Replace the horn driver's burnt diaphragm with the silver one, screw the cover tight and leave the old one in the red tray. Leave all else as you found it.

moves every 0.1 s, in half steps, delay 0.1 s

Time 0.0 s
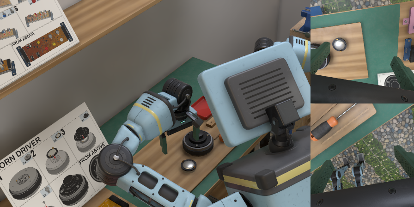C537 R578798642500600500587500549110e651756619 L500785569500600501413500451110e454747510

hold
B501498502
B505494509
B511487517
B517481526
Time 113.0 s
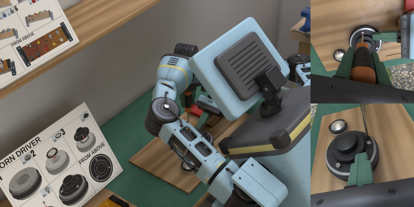C537 R517825635446553435423499564000e623793685 L509791633499600499598501518029e486748560

L498500502500622498500
L500500502500620498500
L500500502500620500500
L500502502500622500500e498510502
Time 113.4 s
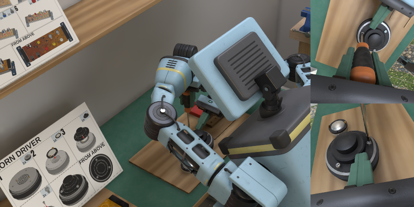C537 R517825635446553435423499564000e623793685 L509791633499600500576501435029e485752561

L500500500500622500500
L498500500500620498500
L498500502498620498500
L498502502498622500500
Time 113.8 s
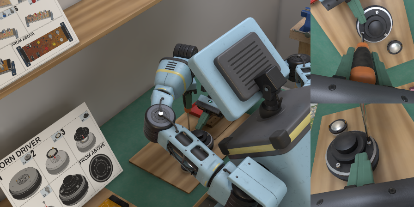C537 R517825635446553435423499564000e623794685 L509791633500600500496500400029e484755562

L500500500500622500500
L500502500500620498500
L498500502500618498500
L500502502500610500500e500506502
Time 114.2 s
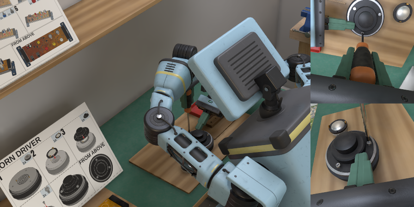C537 R517825635446553435423499564000e623794685 L509791633501600500420501440029e484758563

L500508500500574500500
L500516500500524500500e496494494
L498514502500460500500
L500510502498408500500
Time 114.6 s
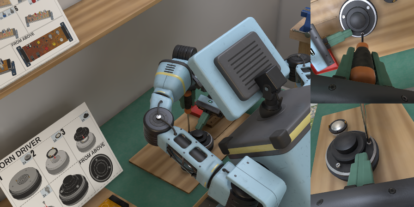C537 R517825635446553435423499564000e623793685 L509792633501600501410501457029e484757562

L498510502498384500500
L500508502500378502500
L500508502500376502500
L498508502500376502500
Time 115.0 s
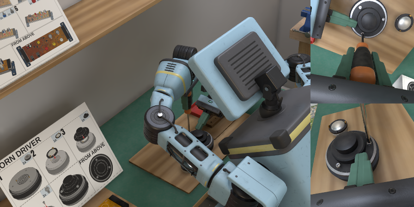C537 R517825635446553435423499564000e623793685 L509792633500600500474500403029e484755562

L498508502500376500500e502484496
L498508502500376502500e503482492
L500508502500376502500e504484496
L498508502500376502500e504484496
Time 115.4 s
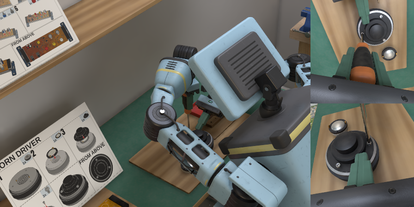C537 R517825635446553435423499564000e623793685 L509792633500600500559500419029e485751561

L498508502500376502500
L498508502500376502500
L498508502500376502500
L498508502500376502500
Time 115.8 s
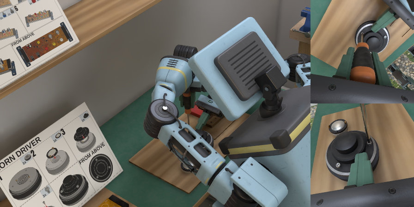C537 R517825635446553435423499564000e623793685 L509792633500600500600500496029e486748560

L498508502500376502500
L500508502500376502500e510478497
L500508502498378502500e512476495
L498508502498378502500e512478497
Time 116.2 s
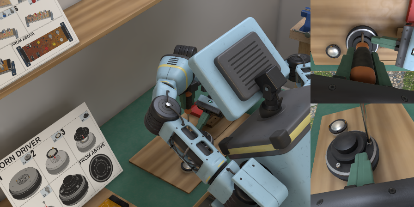C537 R517825635446553435423499564000e623793685 L509792633500600499566501575029e488744559

L498508502500376502500e510478495
L498508500500376502500e510478495
L500508500498376502500e514478497
L498508502498382502500
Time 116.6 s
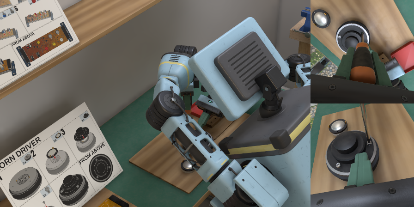C537 R517825635446553435423499564000e623793685 L509792633501600499482501598029e491739558

L498508502498420500500
L498508500500468500500
hold
hold
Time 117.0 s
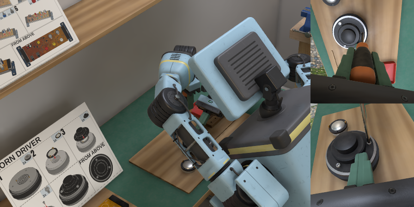C537 R517825635446553435423499564000e623793685 L509792633501600500449501586029e492737558

R506490504 L498484502
R511466511502498496510 L496460500
R507450509510496495508 L491446489
R506460500517492491510 L482454477500502500500
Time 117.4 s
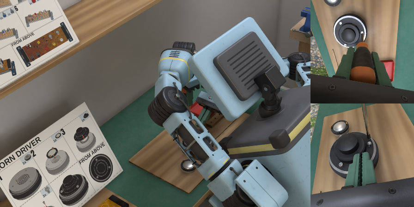C537 R519819637448556436422499563006e623790686 L508786632501600499449501586029e493734557

R500476494523486490500e468458504 L463472457500506500500e467494459
R497490492529482488510 L446488442500506500500e446508444
R497494490531480486500 L433496429500508500500
R497494488531482486508 L430498421498508500500
